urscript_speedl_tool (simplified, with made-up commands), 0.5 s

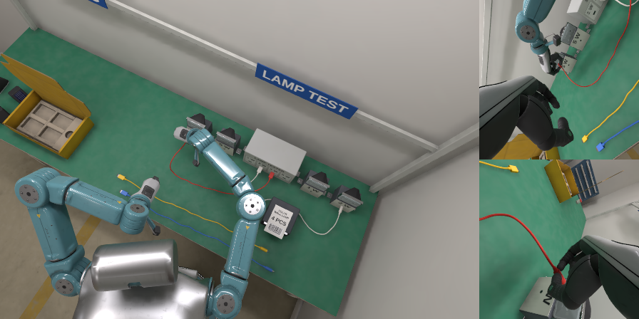R -135 1180 541, 16 93 34, -90 0 43, 1, tips 18 35 106, 19 57 108, 6 45 63. L -258 1068 280, -40 90 18, -41 0 -91, 12, tips 17 -28 106, 18 -66 108, 6 -44 74. Base. Camera 1289, 6 93 35, 100 -6 0

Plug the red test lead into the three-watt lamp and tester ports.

right: speedl(in_tool([0.003, 0.000, 0.016, 0.01, 0.01, 0.01]), a=5)
right: rq_move(255)
right: set_thumb([0.000, 0.000, 0.000])
right: set_index([0.000, 0.000, 0.000])
right: set_middle([0.000, 0.000, 0.000])
left: speedl(in_tool([0.000, 0.000, 0.000, 0.00, 0.00, 0.00]), a=5)
left: rq_move(223)
left: set_thumb([0.000, 0.000, 0.000])
left: set_index([0.000, 0.000, 0.000])
left: set_middle([0.000, 0.000, 0.000])
set_base([0.000, 0.000, 0.000])
